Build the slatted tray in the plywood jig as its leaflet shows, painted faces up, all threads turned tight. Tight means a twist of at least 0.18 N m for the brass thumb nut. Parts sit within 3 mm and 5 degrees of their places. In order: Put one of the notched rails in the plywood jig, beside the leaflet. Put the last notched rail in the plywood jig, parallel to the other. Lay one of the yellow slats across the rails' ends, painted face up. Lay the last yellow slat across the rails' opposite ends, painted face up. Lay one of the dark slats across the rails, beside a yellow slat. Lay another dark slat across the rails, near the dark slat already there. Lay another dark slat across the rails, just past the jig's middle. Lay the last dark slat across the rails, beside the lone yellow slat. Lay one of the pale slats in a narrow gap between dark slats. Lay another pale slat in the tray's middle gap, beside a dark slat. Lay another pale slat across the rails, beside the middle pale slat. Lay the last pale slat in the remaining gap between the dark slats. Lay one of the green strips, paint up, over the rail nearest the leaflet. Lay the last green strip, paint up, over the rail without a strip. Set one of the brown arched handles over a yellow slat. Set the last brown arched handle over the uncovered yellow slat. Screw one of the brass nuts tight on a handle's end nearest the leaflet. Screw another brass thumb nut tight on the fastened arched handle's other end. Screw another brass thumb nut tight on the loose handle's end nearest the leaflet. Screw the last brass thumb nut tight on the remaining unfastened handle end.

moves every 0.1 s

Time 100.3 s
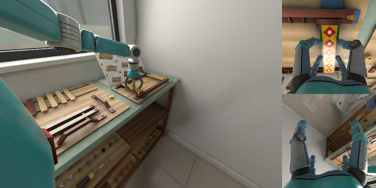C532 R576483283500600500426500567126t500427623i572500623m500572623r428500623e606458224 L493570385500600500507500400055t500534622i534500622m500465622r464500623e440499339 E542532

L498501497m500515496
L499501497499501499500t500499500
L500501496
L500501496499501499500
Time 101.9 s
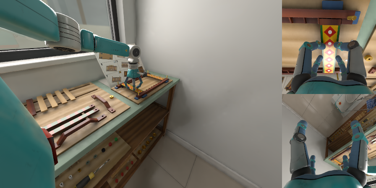C532 R576483283500600500426500567126t500427623i572500623m500572623r428500623e606458224 L493570385501600499508499400046t500525620i521500619m500466622r464500623e439499339 E542532

hold
hold
hold
hold
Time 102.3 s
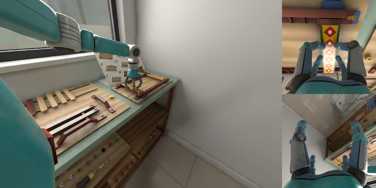C532 R576483283500600500426500567126t500427623i572500623m500572623r428500623e606458224 L493570385501600499508499400046t500525620i521500619m500466622r464500623e439499339 E542532

hold
Lt500502501i503500501m500512497r514500497
Lt500510502i512500502m500503499r505500499
Lt500517503i521500504m500493501r494500501
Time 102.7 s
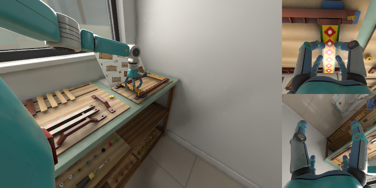C532 R576483283500600500426500567126t500427623i572500623m500572623r428500623e606458224 L493570385501600499508499400049t500528621i524500620m500466622r464500623e439499339 E542532

Lt500516502i521500503m500490501r491500500
Lm500489501r490500500
Lm500494500r494500500
Lt500502500r498500500
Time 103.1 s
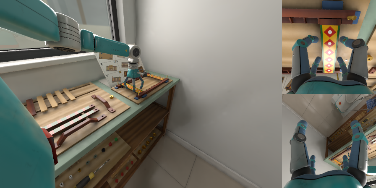C532 R576483283500600500426500567126t500427623i572500623m500572623r428500623e606458224 L493570385501600499508499400073t500543623i543500623m500457623r456500623e439499339 E542532

hold
L500497499
L500495500
L500491500
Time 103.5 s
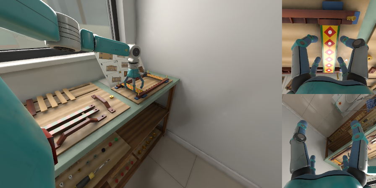C532 R576483283500600500426500567126t500427623i572500623m500572623r428500623e606458224 L493569385501600499508499400076t500545623i545500623m500455623r455500623e439498339 E542532

L499488499
L499490499
L499494499
hold
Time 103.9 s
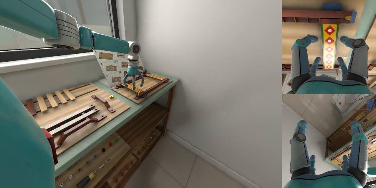C532 R576483283500600500426500567126t500427623i572500623m500572623r428500623e606458224 L493566385501600499508499400076t500545623i545500623m500455623r455500623e438497339 E542532

hold
hold
L500502499502501502500
L500504499503502503500
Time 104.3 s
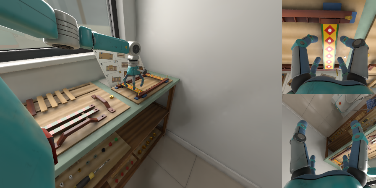C532 R576483283500600500426500567126t500427623i572500623m500572623r428500623e606458224 L493566385500600500507500400076t500545623i545500623m500455623r455500623e438497339 E542532

L500505498502502502500
L499506499
L499506499
L499505499
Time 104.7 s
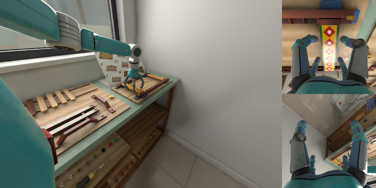C532 R576483283500600500426500567126t500427623i572500623m500572623r428500623e606458224 L493569385498600502506502400076t500545623i545500623m500455623r455500623e439498339 E542532

L499504499
L499503499
hold
hold
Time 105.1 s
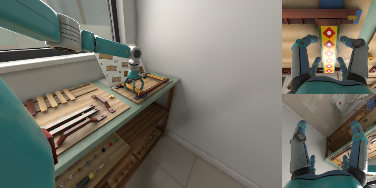C532 R576483283500600500426500567126t500427623i572500623m500572623r428500623e606458224 L493571385498600502506502400076t500545623i545500623m500455623r455500623e440499338 E542532

hold
Lt500495500i495500500m500505500r505500500
hold
Lt500495500i495500500m500505500r505500500
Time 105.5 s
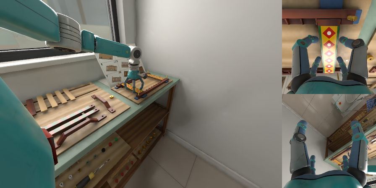C532 R576483283500600500426500567126t500427623i572500623m500572623r428500623e606458224 L493571385498600502506502400070t500541623i542500623m500458623r458500623e440499338 E542532

Lt500495500i495500500m500505500r505500500
Lt500495500i495500500m500505500r505500500
Lt500501500i495500500m500505500r505500500
Lt500497499i495500499m500505499r505500499
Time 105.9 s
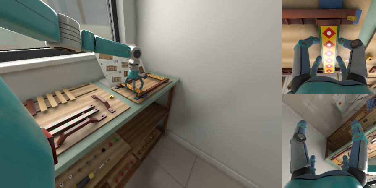C532 R576483283500600500426500567126t500427623i572500623m500572623r428500623e606458224 L493571385498600502506502400064t500539623i539500624m500462623r461500623e440499339 E542532

Lt500491498i488500497m500512497r512500497
Lt500486497i481500495m500518495r519500495
Lt500489498i485500496m500514497r515500497
Li485500496m500515496r516500496
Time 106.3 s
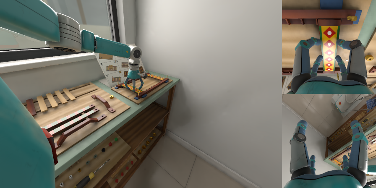C532 R576483283500600500426500567126t500427623i572500623m500572623r428500623e606458224 L493571385498600502506502400055t500534622i534500622m500466622r464500623e440499339 E542532

L500498500t500491498m500516496
L500497500r517500495
L499495499
L499493499
